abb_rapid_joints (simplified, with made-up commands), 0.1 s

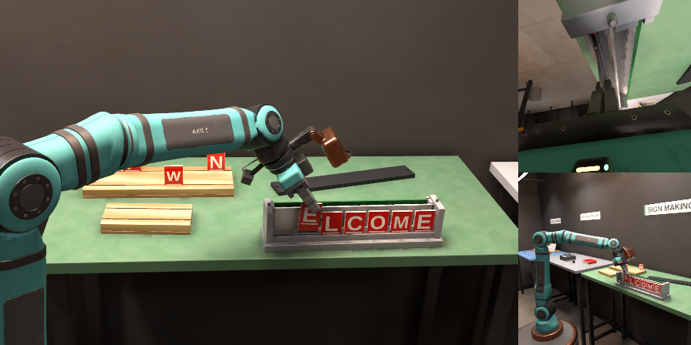R joints 61 0 102 -28 54 54, 319 -641 106, -13 -56 -82, 97 -23 0, 3. Base. Camera -909 -56 826, 85 -32 -43, -33 -94 3
MoveAbsJ [61.0,-0.3,101.7,-27.9,54.4,53.7], v10, fine, tool0;
g_MoveTo 2.9;
Set_base [0.0,0.0,0.0];

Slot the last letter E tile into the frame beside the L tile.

MoveAbsJ [60.0,-1.1,104.7,-32.5,51.2,58.1], v200, fine, tool0;
g_MoveTo 0.0;
